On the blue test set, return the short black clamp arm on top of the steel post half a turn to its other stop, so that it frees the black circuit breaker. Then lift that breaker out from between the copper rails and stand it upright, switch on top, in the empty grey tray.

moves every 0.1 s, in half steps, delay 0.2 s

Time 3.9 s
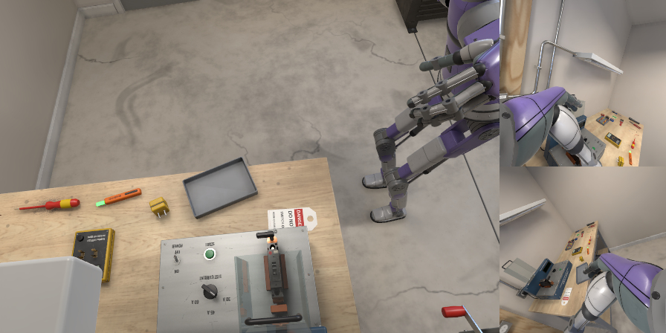C562 R540642451517546413402519491096t515488623i521606624m504606625r487607622e573668549 L556610339420558516539530587096t515512623i521394624m504394625r487393622e637644313

hold
Lt507496501i500497499m500499500
Lt537474501i501491496m500491499r500496499
Lt558443487i503475486m500478495r499487495
Lt551418467i505469479m500461482r497472485
Lt512411453i505470475m500464479r496469480
Lt487436463i503485485m501480487r496478484
Li501496496m501493493r498491492
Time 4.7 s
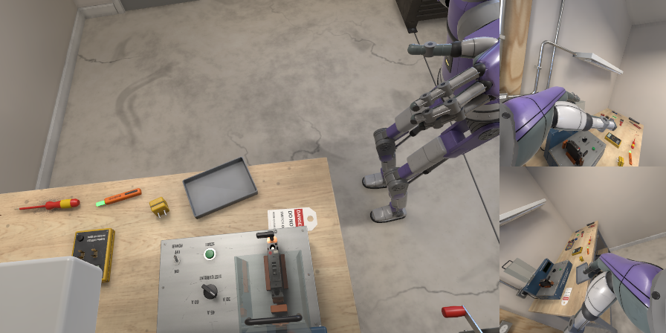C562 R540642451517545413402519491096t515488623i521606624m504606625r487607622e573668549 L556610339420558516539530587067t578447605i525367609m504363615r486373613e637644313

Lt489491495i499501502m500501500
Lt495506506i493524518m499525515r500509508
Lt492520512i490558527m499572516r502555520
Lt482534511i492580521m501599482r506593496
Lt470543501i497565507m503578455r507586462
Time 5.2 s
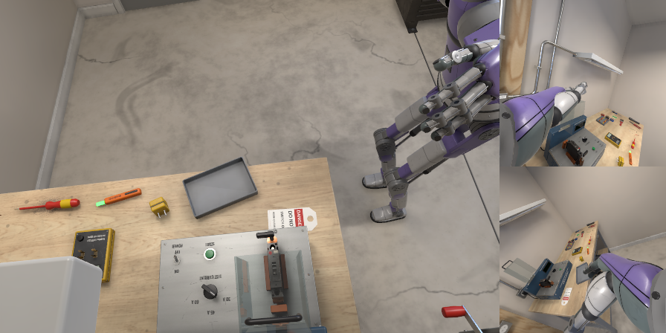C562 R540642451517545413402519491096t515488623i521606624m504606625r487607622e573668549 L556610339420558516539530587020t558403580i522372612m504364615r483363606e637644313

Lt472537494i500537498m502536454r504548447
Lt481523493
Lt492510496i500503499
Lt496503497i501504499r500500496
L492510495496504498500t497502498i501504499
